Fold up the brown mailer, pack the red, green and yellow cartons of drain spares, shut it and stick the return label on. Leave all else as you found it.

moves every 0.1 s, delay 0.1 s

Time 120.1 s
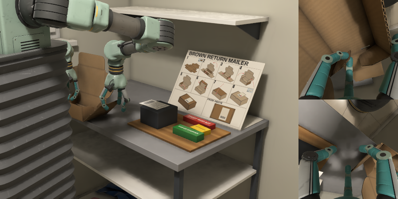C519 R464628602496599512425489565066t500458646i536518646m464520647e508546543 L404640659506600499437503422065t500607632i507497644m493500642e353591608

R481486516510500510500i499505500 Lt500504497i491503495
R481488515510500511500i500503500 Lt500502498m510500495
R480490516511499512500 Lt500502497
R479494516511499512500i501500500 Lt500503496i491503495
R480498517511499512500 Lt500498501
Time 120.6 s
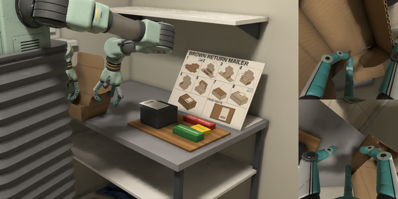C519 R456623610481595525427469561066t500458646i535522646m464521647e508548541 L404640659506600499438504422069t500613627i507497644m493501642e352591608

R480501516510500512500i501499500 Lt500494504
R481503515508500511500 Lt500493506
R483505514507500510500 Lt500491507
R484506513505499509500 Lt500488509
R485509511504499507500 Lt500491507
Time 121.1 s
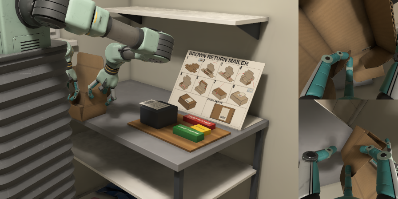C519 R447623617465586537434450555067t500458646i536520646m464521647e506556539 L404640659506600499438503422066t500609629i507497644m493501642e353591608

R485509511
R485509511502500503500
R485508511i500501501 Lt500501500
R487507510 Lt500499502
R487506510 Lt500497503
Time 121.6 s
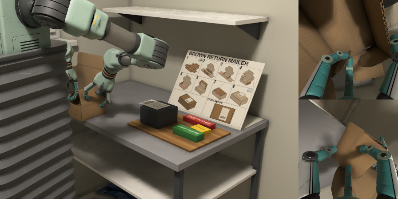C519 R441627622459582540437443553066t500458646i536519646m464521647e502561541 L404640659506600499438503422063t500604633i507497644m493500642e353591608

R488505510 Lt500498503
R488503509i501503501 Lt500501500
R492502506i501504501 Lt500502498
Ri501505501
Ri502505501
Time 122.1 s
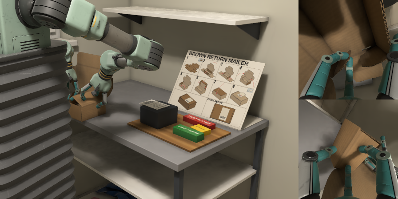C519 R437629626458582540437442552065t500458646i535519646m464521647e498563545 L404640659506600499437503422066t500609631i507497644m493500642e353591608

Lt500506494
Lt500506495
Lt500504497
R496500501 Lt500501499
R493500503500500499500i503501500 L500500498499500501500t500499501
